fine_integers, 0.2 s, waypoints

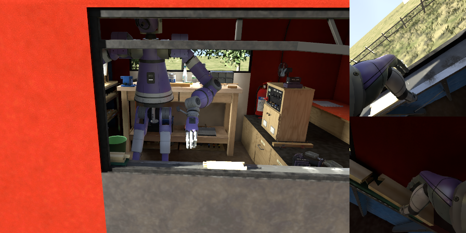R 407 -448 836, 0 10 -99, 100 2 0, 50, tips 15 14 124, 21 80 125, 4 80 125, -13 78 121. L 403 262 827, 0 0 -100, -100 -1 0, 68, tips 15 -5 124, 21 -88 125, 4 -88 125, -13 -89 122. Base. Camera 1514 253 1293, -96 -6 -28, -7 100 1
40666,-44786,83575,-21468,-21888,-1073,5023,1546,1446,12447,2050,7963,12542,401,7976,12468,-1280,7826,12134,40251,26166,82739,22270,-22147,-10,6820,1517,-500,12432,2107,-8834,12547,356,-8805,12529,-1297,-8884,12158,0,0,0

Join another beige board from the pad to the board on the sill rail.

40661,-44841,83581,-21467,-21880,-1082,3567,1546,4646,11647,1999,5674,12114,420,7488,12369,-1238,7262,12065,40245,26119,82755,22275,-22150,-18,6790,1522,-482,12435,2104,-8836,12545,359,-8892,12527,-1296,-8920,12157,0,-1790,-2
